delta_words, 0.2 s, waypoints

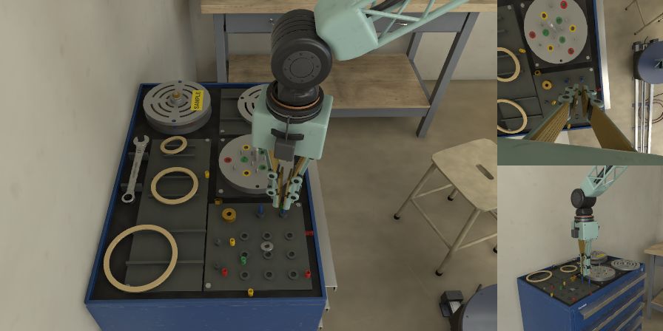R 71 668 519, -1 100 0, 97 1 -26, 8. Camera 763, 0 74 67, 100 0 0

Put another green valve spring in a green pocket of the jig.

R left 10 up 20 away 40 ccw 8 tipright 1 close 8
